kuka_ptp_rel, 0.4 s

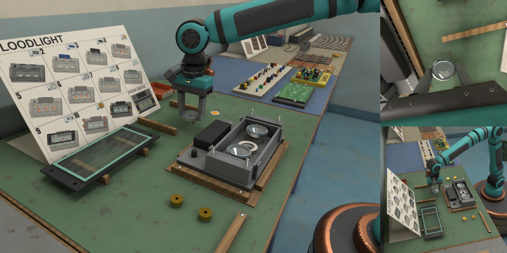R joints -37 12 97 0 71 110, 622 429 50, 0 0 -100, 95 31 0, 55. Camera 86 911 388, 66 -59 -47, -65 -76 4

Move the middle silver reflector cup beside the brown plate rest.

PTP_REL {A1 0.00, A2 0.38, A3 1.04, A4 0.00, A5 -1.42, A6 0.01}
GRIP(50.5)
